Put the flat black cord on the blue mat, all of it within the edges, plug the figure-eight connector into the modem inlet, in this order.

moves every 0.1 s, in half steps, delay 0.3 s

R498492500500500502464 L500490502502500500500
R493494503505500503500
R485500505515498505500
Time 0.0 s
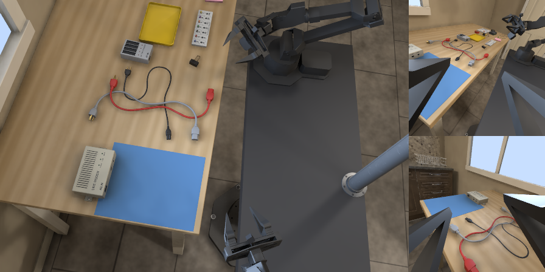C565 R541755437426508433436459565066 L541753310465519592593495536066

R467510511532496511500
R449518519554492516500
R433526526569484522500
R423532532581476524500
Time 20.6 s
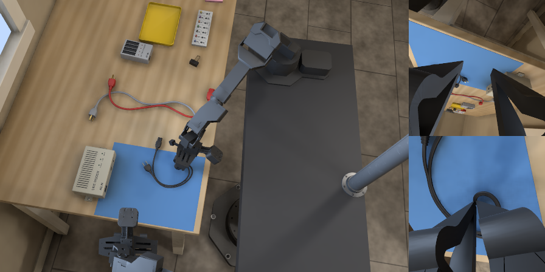C565 R502812359474591469522537590002 L470784300499584555400502495036

hold
R481468504495504503500
R481462502495508503500
R479448495492512500500
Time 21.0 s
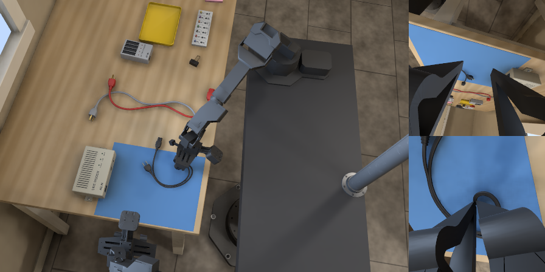C565 R502812359474591469522537590002 L470784301502581559400501502036

R474432488490518498500
R472412477486526497500
R475398466485534493500
R479386456482540490500
R480380451478546487500
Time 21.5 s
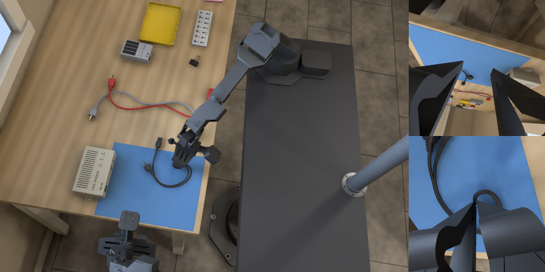C565 R501809359474592469529538588002 L470784301502581559400501502036

R484382443474550486500
R483380439469556485500
R480376434460558487500
R476374433451560489500
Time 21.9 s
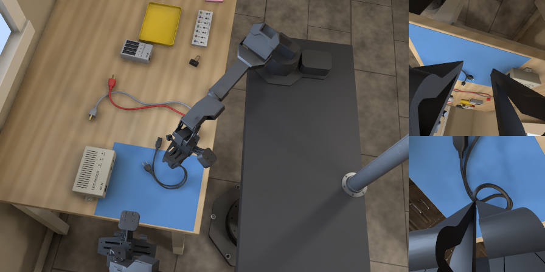C565 R497794354473591468553542574002 L470784301502581559400501502036

R471372430441558491500
R469368429431556495500
R469364428425552498500
R473362428420546499500
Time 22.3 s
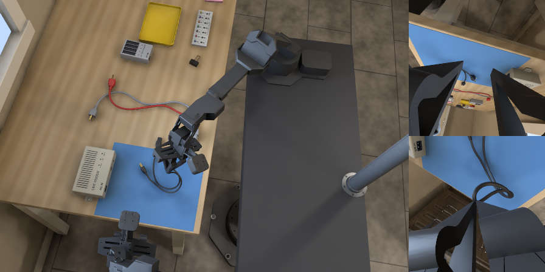C565 R493778344468586459578548540002 L470784301502581559400501502036

R477362429418540500500
R483362431416534502500
R488364434418526502500
R496372436421518505500
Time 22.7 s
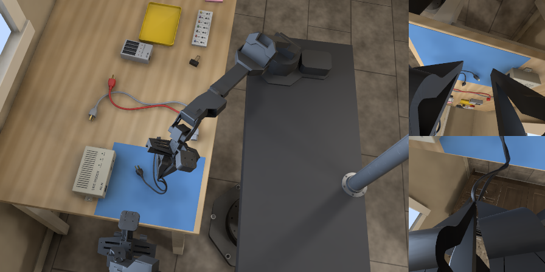C565 R488762333456568441586550494002 L470784301502581559400501502036

R505394442435510506500
R512422447449504509500
R521462453471498512500
R525490461491492514500
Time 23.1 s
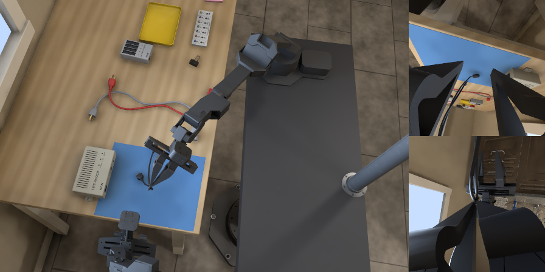C565 R485747323446540426583539460002 L470784301502581559400501502036

R527524469515486518500
R529552480532482522500
R529566490544478524500
R531576499552476524500
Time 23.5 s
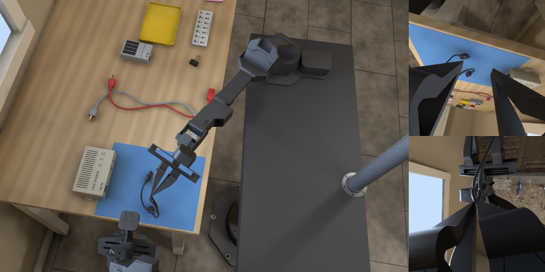C565 R488745316446528421582537457002 L470784301502581559400501502036

R532592505558472523500
R534594512563468522500
R533590520563464522500
R533588526563462522500
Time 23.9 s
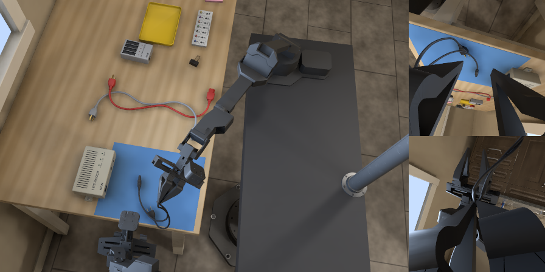C565 R492758314451542424579557480002 L470784301502581559400501502036

R529584533561458522500
R526582541561456520500
R520576548560454515500
R516570555559456513500
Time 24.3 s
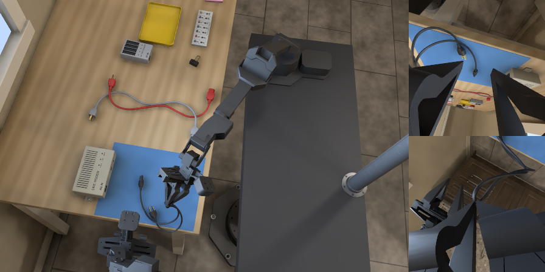C565 R497775318459563434571568520002 L470784301502581559400501502036

R507558561551456509500
R498542565545460510500
R493538566537464508500
R492536564531468509500
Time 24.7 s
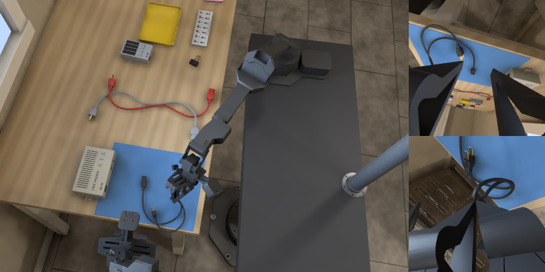C565 R501791326469581450553559561002 L470784301502581559400501502036

R492524556523472509500
R490504545514476511500
R485484529505480513500
R483476519499484512500
